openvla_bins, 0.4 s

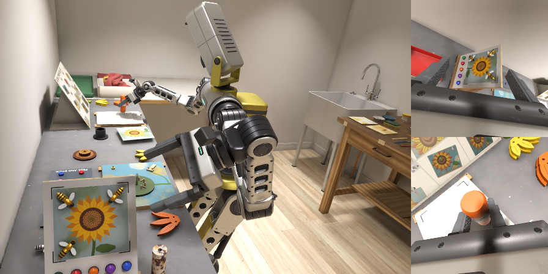R -496 -195 1782, -83 45 32, 18 -34 92, 31. L -97 79 572, -91 39 14, -22 -75 63, 110. Base. Camera 660, 12 -91 -39

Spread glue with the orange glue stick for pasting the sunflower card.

149 149 85 128 128 128 49 129 128 128 128 128 128 255 128 128 128
